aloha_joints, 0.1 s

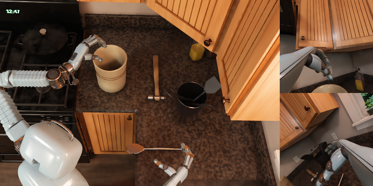R joints -25 72 48 136 86 -30 83, 442 -264 258, 27 92 -27, 96 -27 4, 108, tips 16 23 126, 25 155 127, 7 155 127, -11 156 122, -28 156 103. L joints 11 101 16 133 -155 52 -65, 549 279 345, 70 -36 -61, -71 -38 -59, 50, tips 16 -55 128, 25 -121 127, 6 -123 127, -11 -126 122, -27 -129 106. Torso joints 356. Camera 38 -426 1413, 39 34 -86, 70 -71 4
[0.189, 1.764, 0.281, 2.329, -2.709, 0.901, -1.142, 0.47, 0.016, -0.055, 0.128, 0.025, -0.121, 0.127, 0.006, -0.123, 0.127, -0.011, -0.126, 0.122, -0.027, -0.129, 0.106, -0.443, 1.253, 0.839, 2.370, 1.505, -0.520, 1.441, 1.00, 0.016, 0.023, 0.126, 0.025, 0.155, 0.127, 0.007, 0.155, 0.127, -0.011, 0.156, 0.122, -0.028, 0.156, 0.103, 0.356]

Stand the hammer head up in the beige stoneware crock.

[0.213, 1.837, 0.169, 2.282, -2.750, 0.726, -1.169, 0.50, 0.016, -0.053, 0.127, 0.025, -0.125, 0.127, 0.006, -0.125, 0.127, -0.011, -0.126, 0.122, -0.027, -0.129, 0.106, -0.443, 1.252, 0.839, 2.370, 1.507, -0.520, 1.438, 1.00, 0.016, 0.023, 0.126, 0.025, 0.155, 0.127, 0.007, 0.155, 0.127, -0.011, 0.156, 0.122, -0.028, 0.156, 0.103, 0.356]
